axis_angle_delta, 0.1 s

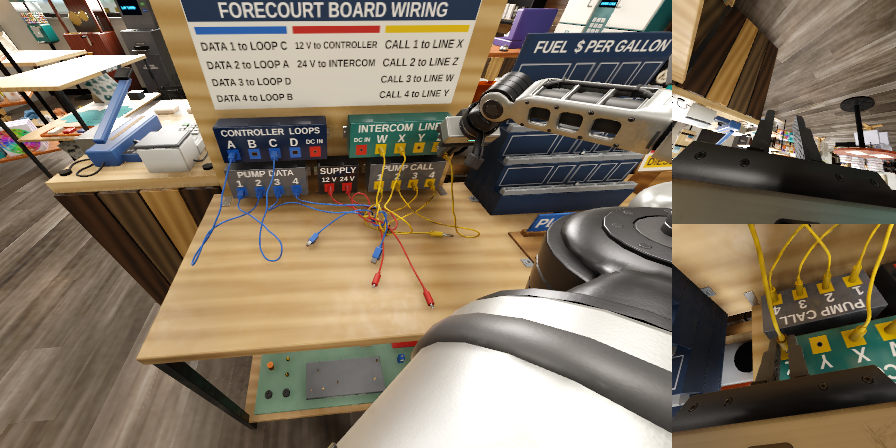R 370 -638 184, 51 -37 -77, 58 81 0, 12. L 445 329 242, 65 0 -76, 0 100 0, 27. Base. Head -40 43. Camera 104 -53 471, 56 -47 -68, -64 -77 0

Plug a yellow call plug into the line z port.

right position: 0.9 -0.6 0.0; rotation: -0.61 -0.79 0.01 0.4; gripper: 0.0
left position: 0.0 0.0 0.0
base: 0.0 0.0 0.0
head: 0.1 0.0
